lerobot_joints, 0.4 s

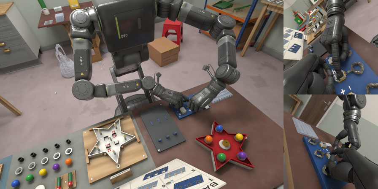R joints 52 20 -87 101 1 -42 60, 432 118 786, 28 29 -91, 63 66 41, 0, tips 33 78 94, 29 111 121, 5 40 64, -10 38 59, -22 37 54. L joints 72 44 -86 81 111 -58 -65, 490 170 809, 0 0 -100, -2 100 0, 0, tips 17 -40 106, 20 -53 108, 7 -43 74, -10 -40 65, -21 -39 59. Torso joints 280. Base. Camera 817 -205 1420, -65 20 -74, 37 93 -8
{"right_j1.pos": 52.0, "right_j2.pos": 19.7, "right_j3.pos": -87.4, "right_j4.pos": 101.3, "right_j5.pos": 0.5, "right_j6.pos": -42.4, "right_j7.pos": 60.2, "right_grip.pos": 0, "right_thumb_x.pos": 33.1, "right_thumb_y.pos": 78.0, "right_thumb_z.pos": 94.0, "right_index_x.pos": 29.1, "right_index_y.pos": 111.0, "right_index_z.pos": 121.0, "right_middle_x.pos": 5.2, "right_middle_y.pos": 40.0, "right_middle_z.pos": 64.1, "right_ring_x.pos": -10.1, "right_ring_y.pos": 37.9, "right_ring_z.pos": 58.7, "right_little_x.pos": -22.1, "right_little_y.pos": 37.1, "right_little_z.pos": 54.3, "left_j1.pos": 72.2, "left_j2.pos": 44.5, "left_j3.pos": -85.5, "left_j4.pos": 81.4, "left_j5.pos": 110.6, "left_j6.pos": -57.7, "left_j7.pos": -64.7, "left_grip.pos": 0, "left_thumb_x.pos": 16.7, "left_thumb_y.pos": -40.1, "left_thumb_z.pos": 106.0, "left_index_x.pos": 19.6, "left_index_y.pos": -52.9, "left_index_z.pos": 108.1, "left_middle_x.pos": 6.6, "left_middle_y.pos": -43.0, "left_middle_z.pos": 74.3, "left_ring_x.pos": -10.1, "left_ring_y.pos": -40.0, "left_ring_z.pos": 65.3, "left_little_x.pos": -21.0, "left_little_y.pos": -38.9, "left_little_z.pos": 59.0, "t1.pos": 280.4, "forward.pos": 0.0, "left.pos": 0.0, "turn_left.pos": 0.0}

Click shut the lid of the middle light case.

{"right_j1.pos": 52.0, "right_j2.pos": 21.0, "right_j3.pos": -87.3, "right_j4.pos": 104.4, "right_j5.pos": 0.8, "right_j6.pos": -44.4, "right_j7.pos": 60.0, "right_grip.pos": 0, "right_thumb_x.pos": 33.3, "right_thumb_y.pos": 77.7, "right_thumb_z.pos": 94.2, "right_index_x.pos": 28.0, "right_index_y.pos": 107.3, "right_index_z.pos": 122.3, "right_middle_x.pos": 5.2, "right_middle_y.pos": 39.4, "right_middle_z.pos": 64.5, "right_ring_x.pos": -10.1, "right_ring_y.pos": 38.1, "right_ring_z.pos": 58.7, "right_little_x.pos": -21.8, "right_little_y.pos": 37.1, "right_little_z.pos": 54.1, "left_j1.pos": 72.0, "left_j2.pos": 44.8, "left_j3.pos": -85.6, "left_j4.pos": 82.0, "left_j5.pos": 110.4, "left_j6.pos": -57.4, "left_j7.pos": -64.4, "left_grip.pos": 0, "left_thumb_x.pos": 20.2, "left_thumb_y.pos": -53.4, "left_thumb_z.pos": 97.1, "left_index_x.pos": 22.5, "left_index_y.pos": -40.0, "left_index_z.pos": 98.9, "left_middle_x.pos": 6.6, "left_middle_y.pos": -43.0, "left_middle_z.pos": 71.3, "left_ring_x.pos": -10.0, "left_ring_y.pos": -40.1, "left_ring_z.pos": 61.9, "left_little_x.pos": -20.1, "left_little_y.pos": -38.9, "left_little_z.pos": 56.2, "t1.pos": 280.3, "forward.pos": 0.1, "left.pos": -0.1, "turn_left.pos": 0.0}
